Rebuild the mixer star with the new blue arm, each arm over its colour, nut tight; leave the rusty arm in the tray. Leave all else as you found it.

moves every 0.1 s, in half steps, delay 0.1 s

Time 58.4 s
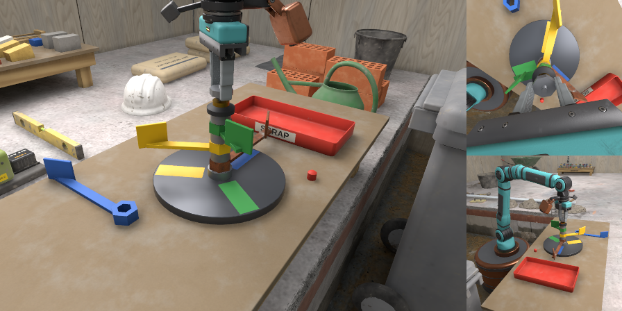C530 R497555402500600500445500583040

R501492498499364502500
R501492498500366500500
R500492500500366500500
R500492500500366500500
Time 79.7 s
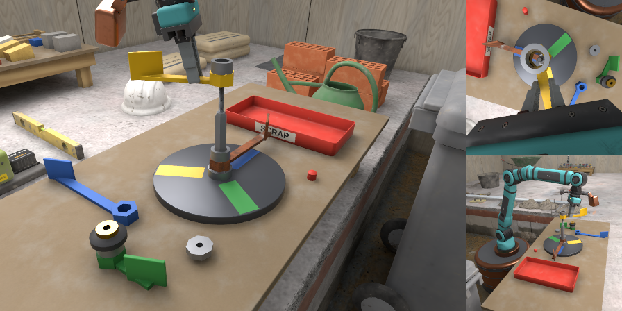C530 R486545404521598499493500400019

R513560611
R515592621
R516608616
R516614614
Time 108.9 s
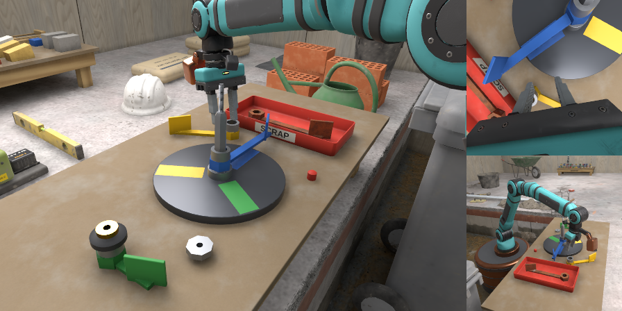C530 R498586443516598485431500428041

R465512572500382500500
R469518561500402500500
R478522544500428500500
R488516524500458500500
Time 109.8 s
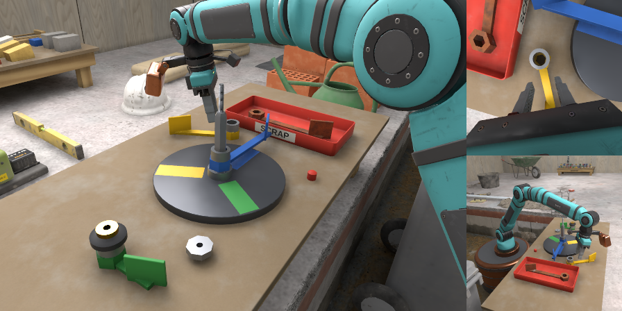C530 R491591455521598499493500400041

R501538498
R500552497
R500550497
R501538496
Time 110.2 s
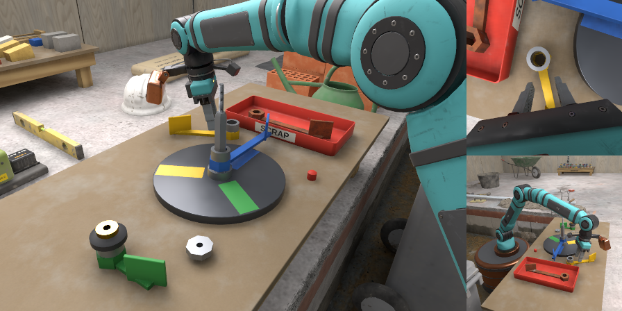C530 R491597455521598498493500400041

R503530497
R501516498
hold
hold
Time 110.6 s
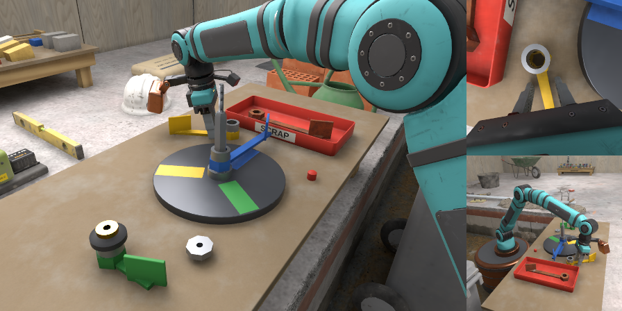C530 R491602455521598498493500400041

R500496497
hold
R500496497502500501460
R500496497502500501460
R500496497500500500464
hold
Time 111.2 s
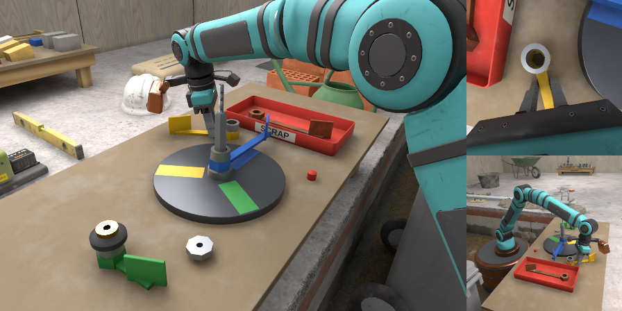C530 R491602455521598499493500400019

R500492497500500500500
R501470496
R499440492
R500400476
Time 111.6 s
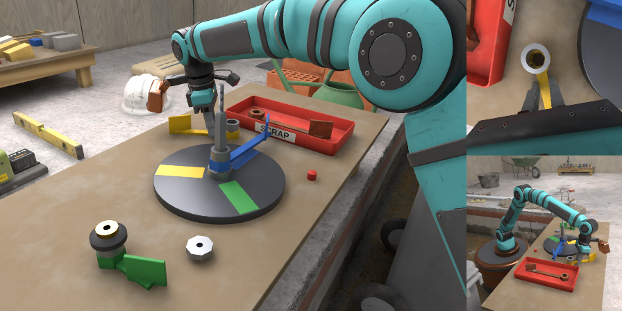C530 R491601455521598499493500400019

R495372456
R492360438
R490360423
R490366413
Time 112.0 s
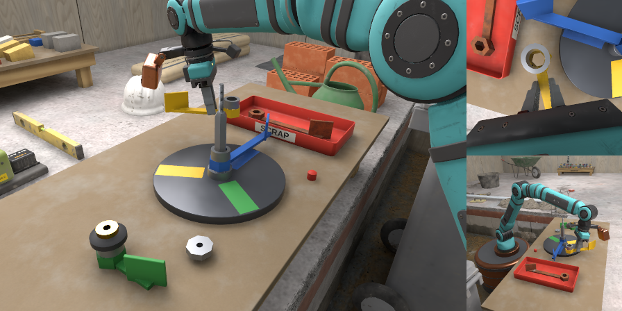C530 R490578446521598499493500400019

R490372407
R491376400
R487380395
R487386389
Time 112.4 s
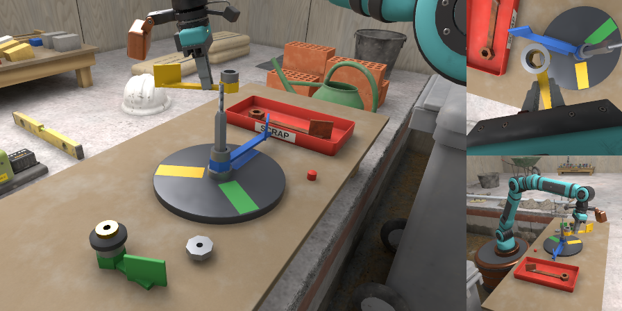C530 R489558430521598499493500400019

R487394383
R488412379
R486436380
R490476407
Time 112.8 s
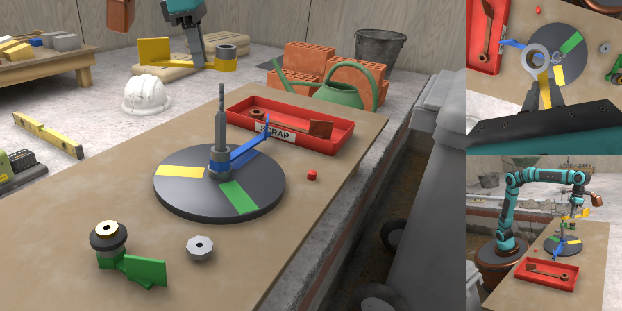C530 R487543410521598499493501400019

R492512438
R498524472
hold
hold
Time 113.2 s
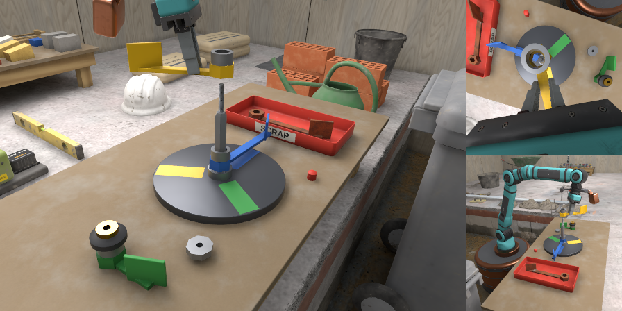C530 R486545403521598499493500400019

hold
R500520497
R498548499500500497500
R498572499
R501576498
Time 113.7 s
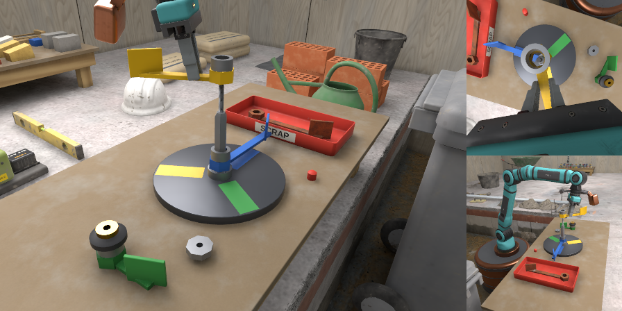C530 R486549402521598499493500400019

R501564498
R503548497
R500536497
R500534497
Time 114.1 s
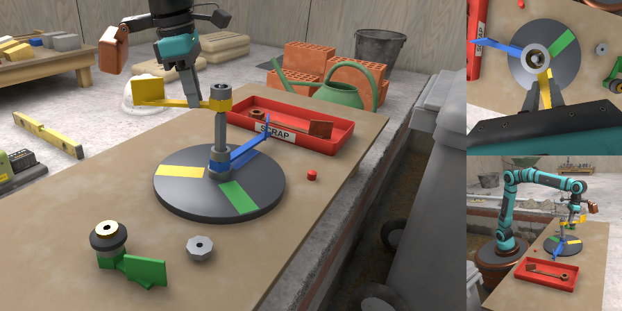C530 R486562403522598498493500400019

R500542497
R500554497
R500566497
R500570497
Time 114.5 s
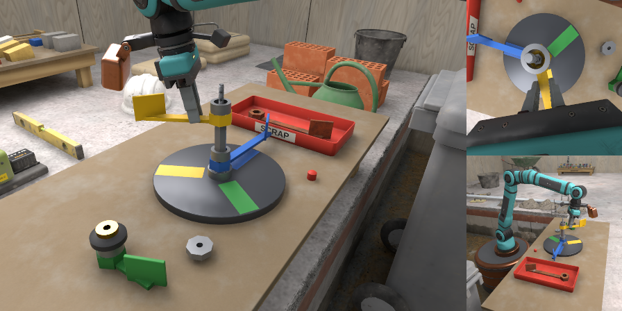C530 R486571403522597499493500400019

R500560497
R500544497
R500522497
R500506497
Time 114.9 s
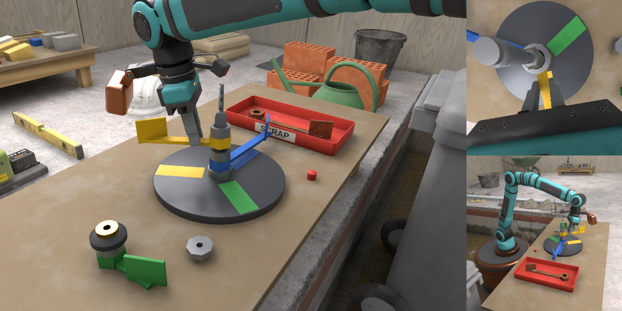C530 R486581403522597499493500400019

hold
hold
R500498497499500502515
hold
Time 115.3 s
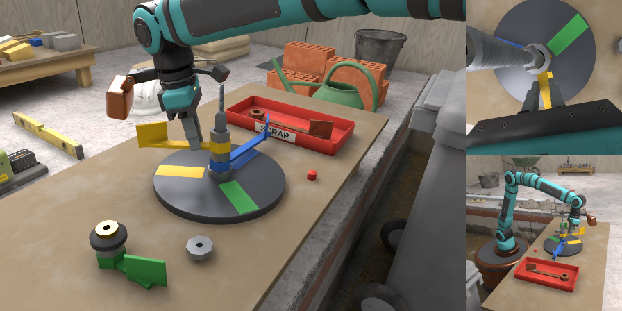C530 R486583403522598499494500400027

hold
hold
R500494497500502500500
R494474492502510501500
R482452482502526501500
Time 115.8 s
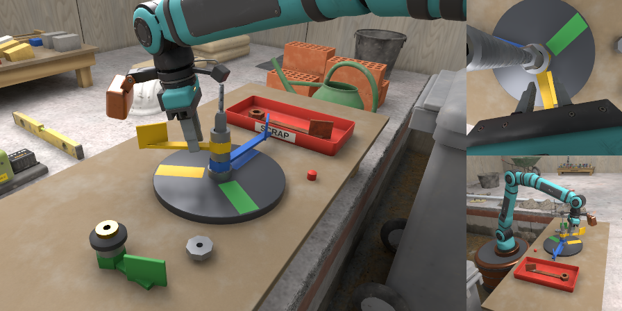C530 R485583402522598498493499400034

R458448459502558504500
R437458438503592505500
R426478421505614507500
R425486415505624507500
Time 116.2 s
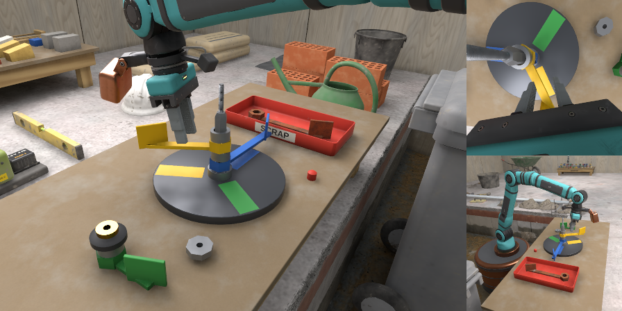C530 R478575395517598492457500410034

R433494412505626507500
R442498411506626505500
R453504410507626504500
R463508411509626502500
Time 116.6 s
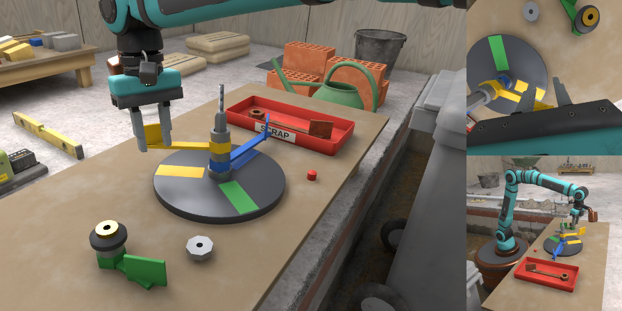C530 R466575381506599487407500463034

R473508411510624501500
R483508412508622499500
R493510413507620498500
R502514412508620497500
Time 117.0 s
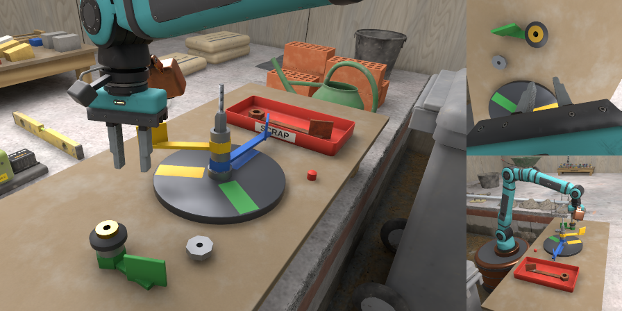C530 R462577366497600492406500535034

R511516410507620495500
R520518406505620494500
R529520404502620494500
R538524406501618493500
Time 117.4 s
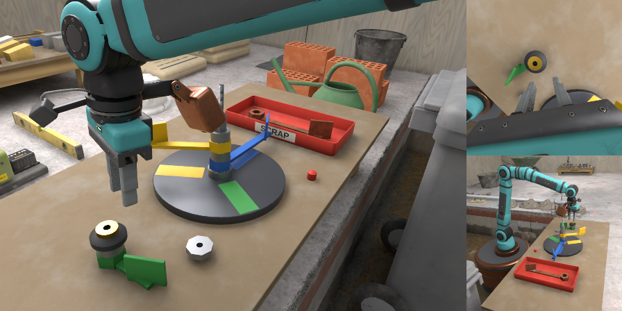C530 R464580350496600498453499588034

R539526417501602493500
R535528435500580494500
R524520460498550496500
R513512479
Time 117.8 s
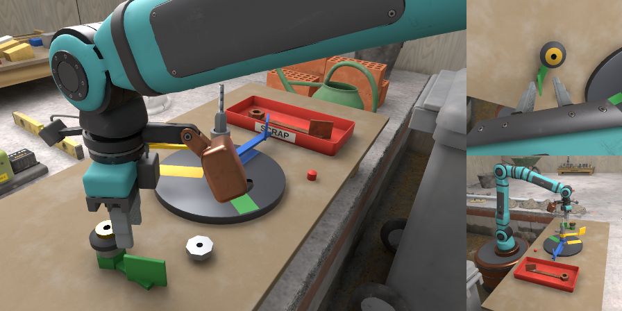C530 R470585336499600501509499600034

hold
hold
R503496500500500500500
hold
hold
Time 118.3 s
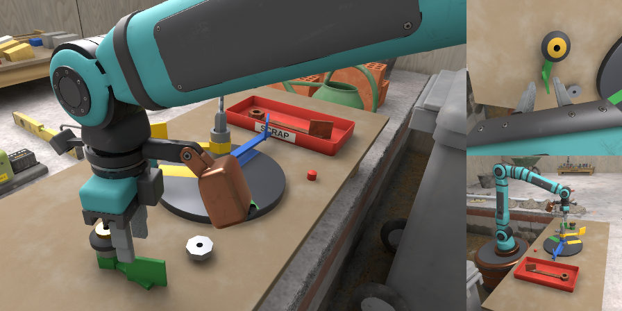C530 R470586335500600500516500599034

hold
hold
hold
R503498503
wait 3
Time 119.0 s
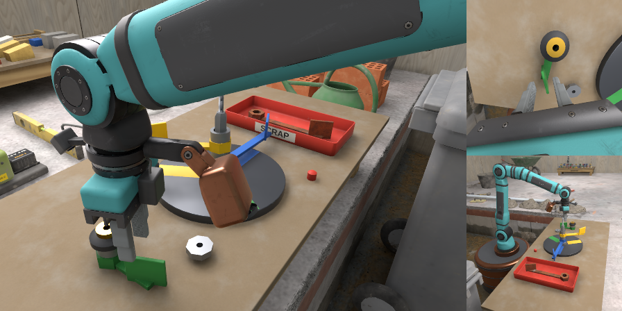C530 R471586335500600500516500599034

R501520498
R501542498
R501558498
R503556500
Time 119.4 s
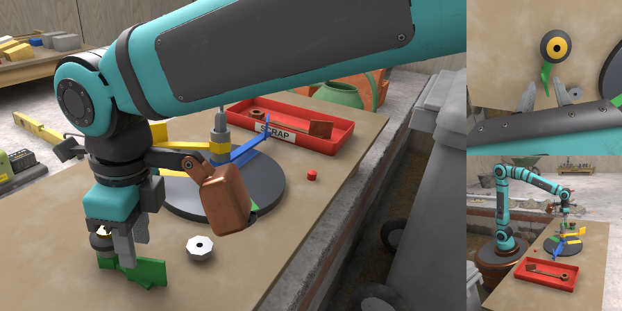C530 R471590335500600500516500599034

R503546500
R503532500
R501518498
hold
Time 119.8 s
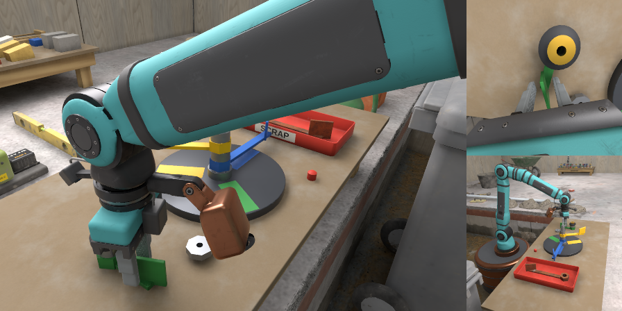C530 R471598335500600500516500599034

hold
hold
R502498501500500500465
hold
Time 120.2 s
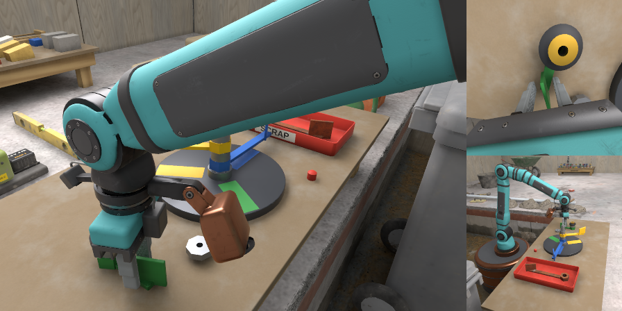C530 R471599335500600500516500599020

hold
hold
R503492500
R506470505500502500500
R511442515500504500500
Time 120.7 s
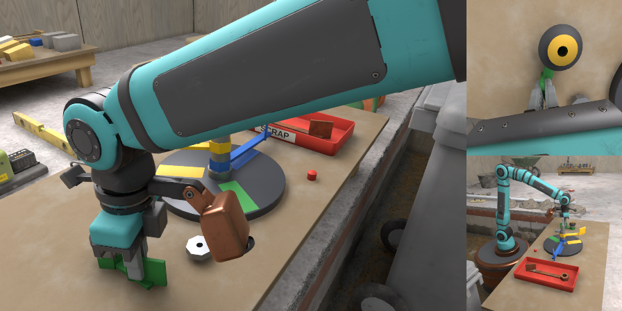C530 R471598335501600500516500599005

R524408536502510501500
R538382557503516503500
R548372573502522501500
R555370581502524501500
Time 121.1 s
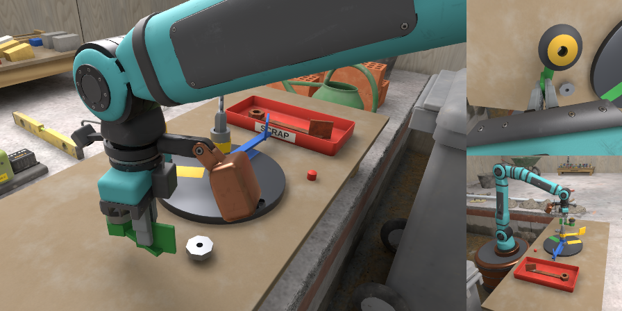C530 R476581343501600500524500597005

R558376586502526501500
R559378588502526501500
R561380592502526501500
R561382592502526501500
